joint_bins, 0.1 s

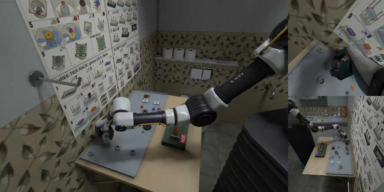R joints 32 12 59 -7 -57 29, 604 -388 76, 0 0 -100, 86 -50 0, 34, tips 15 22 124, 24 70 125, 6 71 125, -10 42 56, -22 42 51. Torso joints 412. Base. Camera 485 140 638, -13 -83 -55, -98 17 -3

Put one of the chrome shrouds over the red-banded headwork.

129 128 127 128 128 128 50 128 128 128 128 128 128 128 128 128 128 128 128 128 128 128 128 116 122 128
